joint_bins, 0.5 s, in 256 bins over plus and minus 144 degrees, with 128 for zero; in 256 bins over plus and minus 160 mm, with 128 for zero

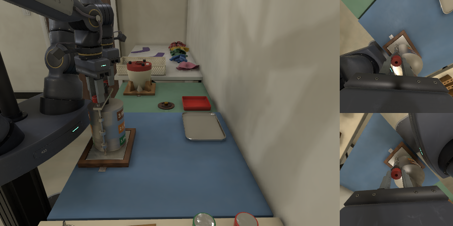R joints -20 35 40 108 -35 68 -170, 302 48 244, 1 0 -100, -93 37 -1, 28. L joints 6 -9 24 134 -17 62 95, 252 186 246, 0 0 -100, 92 -38 0, 29. Torso joints 491. Base. Camera 704 -469 502, -27 85 -45, 95 31 1

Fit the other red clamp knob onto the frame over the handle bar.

128 129 128 129 127 127 128 1 128 129 128 129 127 126 129 0 128 128 128 128
